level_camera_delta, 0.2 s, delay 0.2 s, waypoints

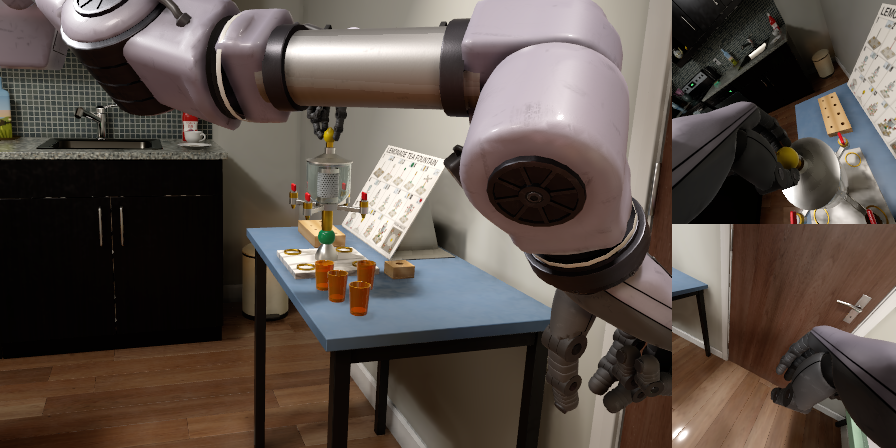R 188 203 407, -5 96 26, 94 -4 34, 19, tips 14 30 125, 22 64 125, 5 63 125, -11 40 66, -27 38 60. L -11 109 1510, 0 100 0, 60 0 -80, 32, tips 15 -23 124, 22 -70 126, 5 -70 125, -11 -40 66, -27 -38 59. Base. Camera 440, 1 21 98, 100 -3 0

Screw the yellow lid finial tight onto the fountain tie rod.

R500500500 L500500500501500500493t500496500i499506500m500505500r500500499l500500500 B500500500
